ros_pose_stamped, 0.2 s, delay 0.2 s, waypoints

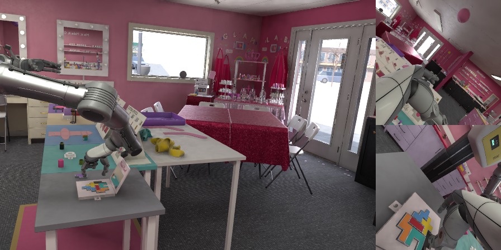R 525 -192 874, 12 33 -94, -90 42 4, 40, tips 12 12 134, 17 88 136, 7 47 80, -11 43 71. L 518 280 1291, 29 -94 -17, -96 -28 -9, 104, tips 9 10 133, 25 -112 135, 7 -113 135, -11 -113 131. Base. Camera -65 -1308 1371, 70 69 -21, 71 -70 7
right_pose: {position: {x: 0.5249, y: -0.1917, z: 0.8741}, orientation: {x: -0.525, y: 0.832, z: 0.111, w: 0.140}}
right_gripper: {position: 0.0395}
right_thumb: {thumb_x: 0.0122, thumb_y: 0.0116, thumb_z: 0.1338}
right_index: {index_x: 0.0166, index_y: 0.0878, index_z: 0.1358}
right_middle: {middle_x: 0.0070, middle_y: 0.0468, middle_z: 0.0798}
right_ring: {ring_x: -0.0107, ring_y: 0.0434, ring_z: 0.0712}
left_pose: {position: {x: 0.5185, y: 0.2798, z: 1.2905}, orientation: {x: 0.595, y: -0.482, z: 0.533, w: 0.359}}
left_gripper: {position: 0.1037}
left_thumb: {thumb_x: 0.0088, thumb_y: 0.0099, thumb_z: 0.1331}
left_index: {index_x: 0.0249, index_y: -0.1125, index_z: 0.1348}
left_middle: {middle_x: 0.0065, middle_y: -0.1125, middle_z: 0.1353}
left_ring: {ring_x: -0.0114, ring_y: -0.1132, ring_z: 0.1313}
base: {forward: 0.0000, left: 0.0000, turn_left: 0.000}

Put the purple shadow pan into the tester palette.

right_pose: {position: {x: 0.5406, y: -0.0752, z: 0.8562}, orientation: {x: -0.525, y: 0.831, z: 0.115, w: 0.144}}
right_gripper: {position: 0.0385}
right_thumb: {thumb_x: 0.0130, thumb_y: 0.0130, thumb_z: 0.1345}
right_middle: {middle_x: 0.0070, middle_y: 0.0468, middle_z: 0.0799}
right_ring: {ring_x: -0.0107, ring_y: 0.0433, ring_z: 0.0704}
left_pose: {position: {x: 0.5186, y: 0.2809, z: 1.2903}, orientation: {x: 0.595, y: -0.482, z: 0.534, w: 0.359}}
base: {forward: 0.0004, left: 0.0009, turn_left: 0.000}
